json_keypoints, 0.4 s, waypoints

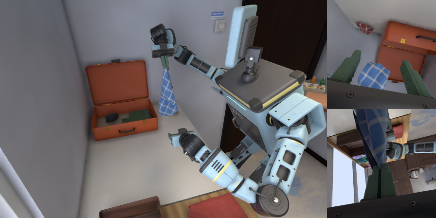R 498 -154 486, 2 71 -71, -100 3 0, 2. L 495 17 194, 0 -91 -41, 100 0 0, 70. Base. Camera 734 720 773, -21 -84 -50, -97 26 -3
{"right": {"points": [495.0, -239.2, 571.0, 508.6, -154.5, 486.3, 486.5, -153.8, 486.4]}, "left": {"points": [494.5, 126.4, 243.0, 539.4, 16.9, 193.9, 449.8, 16.9, 193.8]}, "base": [0.0, 0.0, 0.000]}

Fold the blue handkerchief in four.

{"right": {"points": [490.6, -225.5, 567.5, 518.0, -144.2, 483.0, 498.1, -140.0, 483.0]}, "left": {"points": [494.2, 126.6, 243.3, 539.2, 17.2, 194.2, 449.6, 17.1, 194.1]}, "base": [0.1, -0.1, 0.000]}
